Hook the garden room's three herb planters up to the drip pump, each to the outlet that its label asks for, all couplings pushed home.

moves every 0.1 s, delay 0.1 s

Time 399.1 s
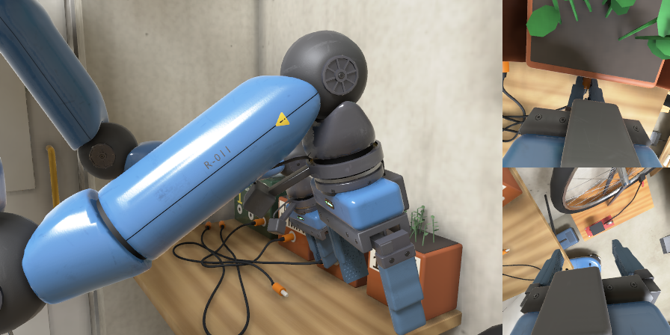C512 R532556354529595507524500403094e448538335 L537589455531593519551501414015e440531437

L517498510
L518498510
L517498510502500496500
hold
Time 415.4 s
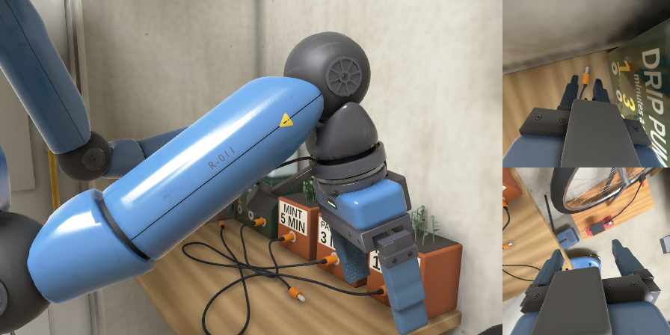C512 R533556355529595507524500403094e448538335 L480586531496591540599499512031e421536455

L501521500499498500500
L501523501500498500500
L501518501
L501511500
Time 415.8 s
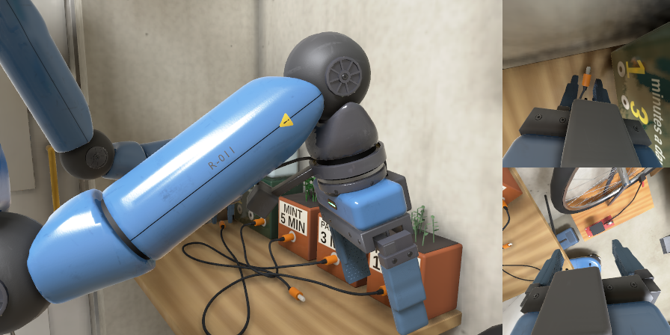C512 R533556355529595507524500403094e448538335 L480594531494592539599500516031e423535456

L500505499
hold
hold
L500500500499500500470
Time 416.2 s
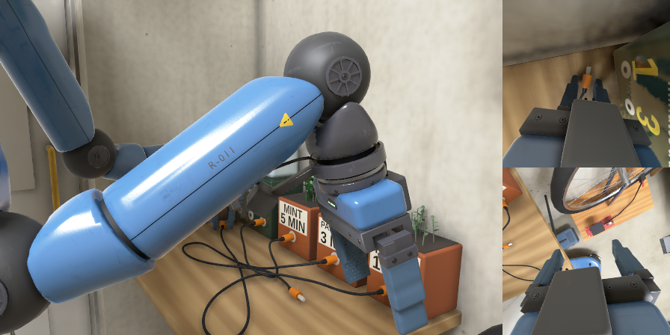C512 R533556355529595507524500403094e448538335 L481597531494592540599500516030e423535457

hold
L500500500500500500500
hold
hold
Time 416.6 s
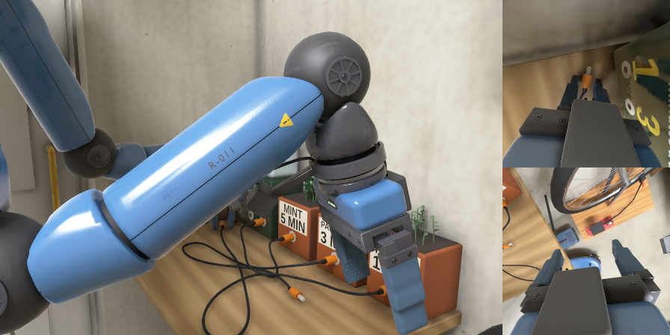C512 R533556355529595507524500403094e448538335 L481597531494592539599500516031e423535457

hold
hold
hold
L500496500500501500500
L500491500500503500500
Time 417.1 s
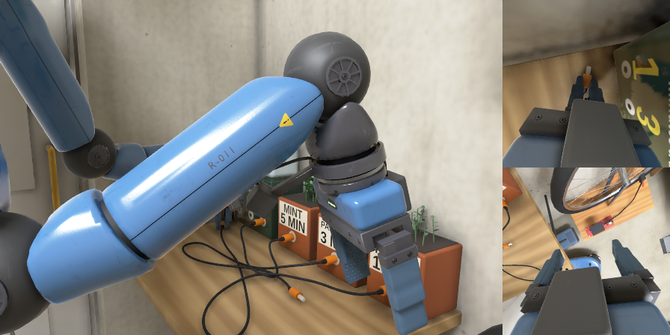C512 R533556355529595507524500403094e448538335 L481597531494592539599500516015e423535457

L500486501500509501500
L500482501500517502500
L499481500500524503500
L497483500501529503500
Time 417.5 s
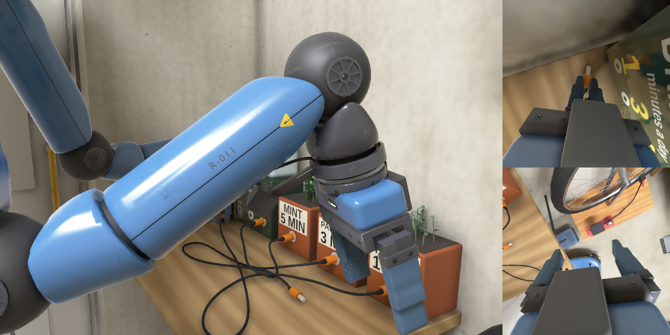C512 R533556355529595507524500403094e448538335 L481592531498592540600501502015e421536456

L495486502501531503500
L493490503501531503500
L495497505502532503500
L498504507502532503500
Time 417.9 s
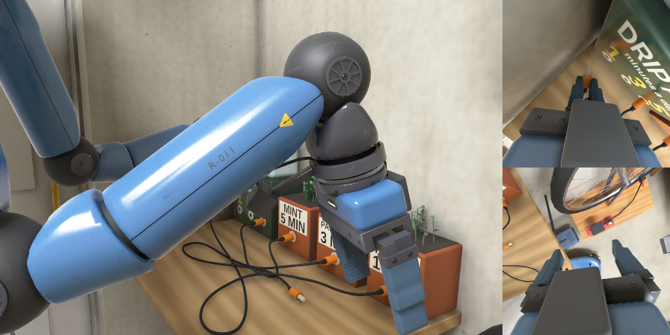C512 R533556355529595507524500403094e448538335 L479586531512592538590506457015e415538453

L504508508502530502500
L508509507502528502500
L508507505502521502500
L506504503501514501500
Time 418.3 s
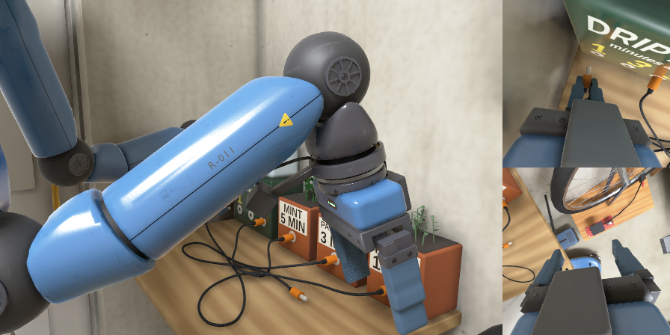C512 R533556355529595507524500403094e448538335 L480588534524591533565510425015e414538455

L503501501501507500500
hold
hold
hold
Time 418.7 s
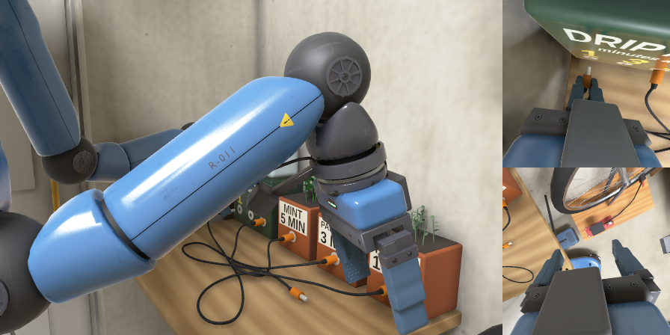C512 R533556355529595507524500403094e448538335 L482590535529591530551512415015e414538456

hold
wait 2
L503500502
L506499504
L509499505499501501500
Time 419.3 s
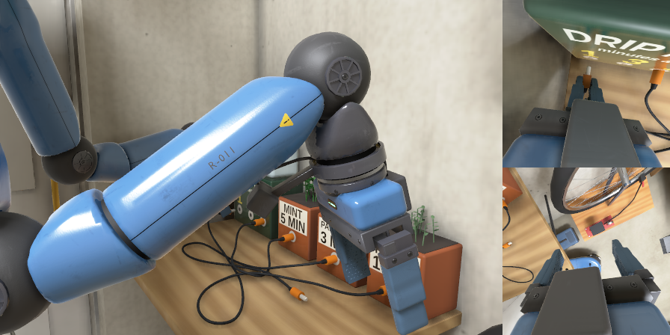C512 R533556355529595507524500403094e448538335 L482590536529591530551512415015e414538456

L511499506
L511499507500500500500
L511499507
L513499507
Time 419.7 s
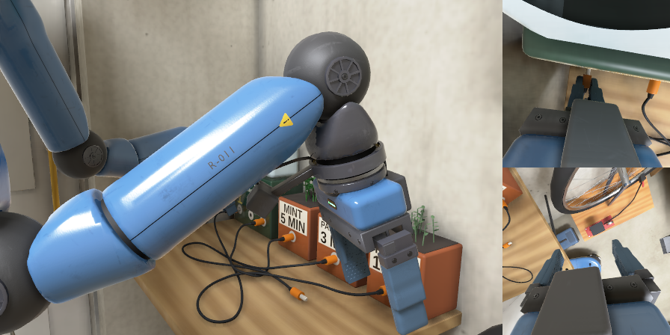C512 R533556355529595507524500403094e448538335 L486589538528592529550512414015e418536460

L514498508
L515498510
L516498510502501497500
hold
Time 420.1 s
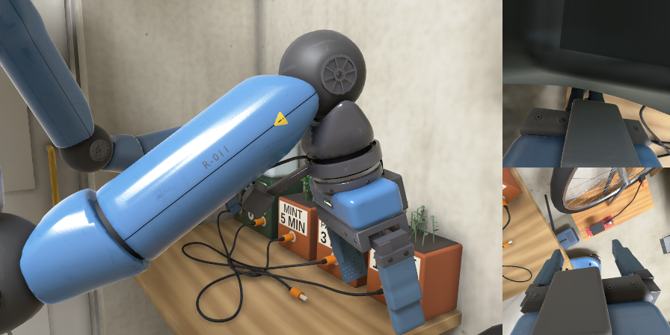C512 R532556354529595507524500403094e448539335 L488589539526592528550512415015e421533463

hold
hold
L510498506
L506498504502500497500
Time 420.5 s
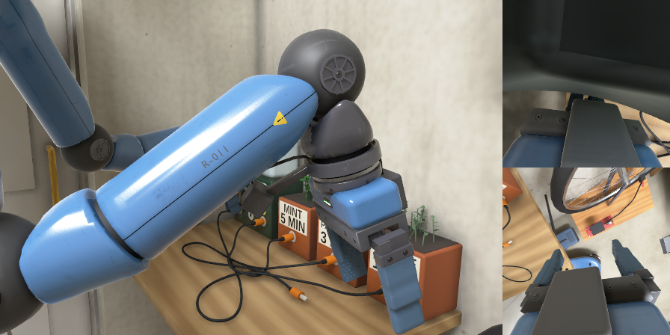C512 R532556354529595507524500403094e448539335 L488589539526592528550512414015e421533463

L502499501
L499499499
L499499498
hold
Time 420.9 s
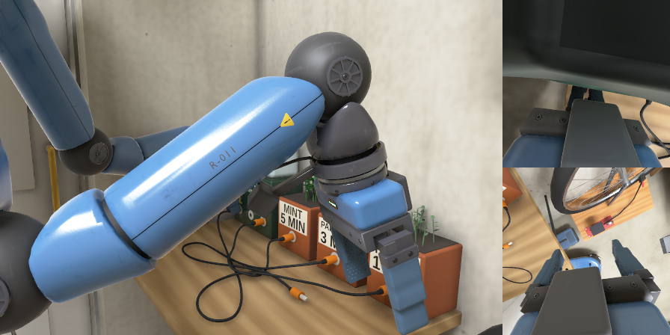C512 R533556355529596507524500403094e448538335 L488589539528592529550512415015e420535462

hold
L499499499500500500500 B500500500
hold
hold
